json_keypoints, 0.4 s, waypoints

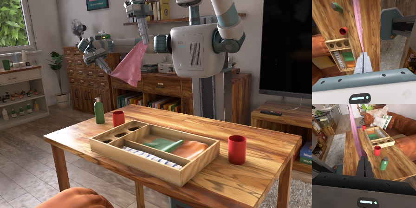R 501 -328 249, 11 85 -52, 94 -26 -24, 2. L 487 -41 400, 0 20 -98, -100 0 0, 2. Base. Camera 1425 802 460, -73 -63 -28, -64 77 -6
{"right": {"points": [487.6, -429.5, 310.7, 490.6, -324.7, 251.4, 511.0, -330.4, 246.3]}, "left": {"points": [487.2, -64.7, 517.8, 476.2, -40.5, 400.2, 498.0, -40.5, 400.2]}, "base": [0.0, 0.0, 0.000]}

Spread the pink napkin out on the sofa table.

{"right": {"points": [487.8, -426.5, 307.7, 490.0, -321.5, 248.5, 511.3, -327.4, 243.3]}, "left": {"points": [487.4, -64.4, 517.9, 477.2, -40.2, 400.3, 497.2, -40.2, 400.3]}, "base": [0.0, -0.1, 0.000]}
